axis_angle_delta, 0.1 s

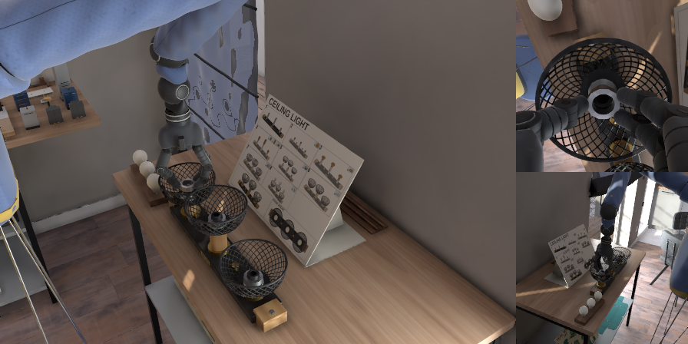R 560 -55 134, 1 -2 -100, 95 -32 1, 32, tips 0 -28 176, 15 27 178, -15 26 178. Base. Camera 179 -1085 877, 42 72 -55, 86 -51 -2

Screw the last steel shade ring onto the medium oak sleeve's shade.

position: 0.1 0.0 -0.3; rotation: -1.00 0.01 0.01 1.0; gripper: 1.7; thumb: 0.0 0.7 -0.2; index: 0.0 -0.6 -0.2; middle: 0.0 -0.5 -0.2
